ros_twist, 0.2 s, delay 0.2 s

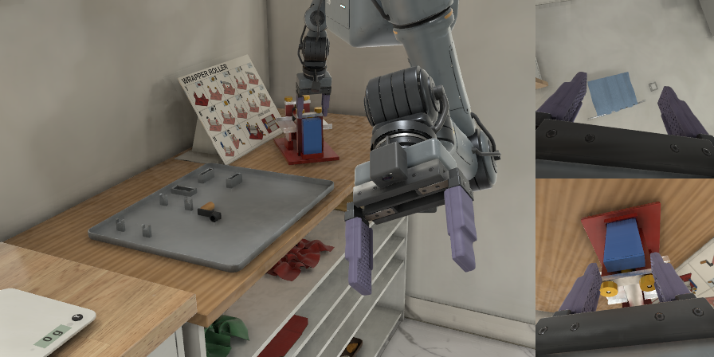R 42 -611 1008, 2 -28 -96, 100 8 0, 65. L 161 703 1208, 19 82 -54, -77 47 44, 94. Base. Camera 331 1212 1499, -8 -93 -35, -99 10 -4

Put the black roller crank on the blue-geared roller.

right_twist: {linear: {x: -0.001, y: 0.006, z: 0.074}, angular: {x: 0.00, y: 0.00, z: 0.00}}
right_gripper: {position: 0.065}
left_twist: {linear: {x: 0.000, y: 0.000, z: 0.000}, angular: {x: 0.00, y: 0.00, z: 0.00}}
left_gripper: {position: 0.094}
cmd_vel: {linear: {x: 0.000, y: 0.000}, angular: {z: 0.00}}
